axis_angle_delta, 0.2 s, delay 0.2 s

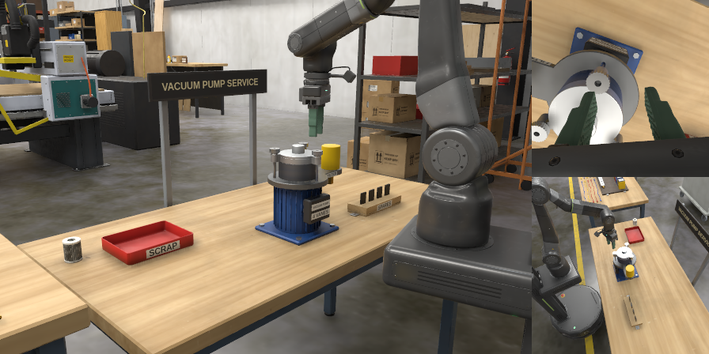R 446 -133 311, 0 1 -100, -17 99 1, 46. Base. Camera -97 1036 514, 50 -83 -25, -86 -51 0

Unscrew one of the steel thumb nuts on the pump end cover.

position: 0.6 -3.1 -2.1; rotation: -0.06 -0.01 -1.00 9.3
base: 0.0 0.0 0.0
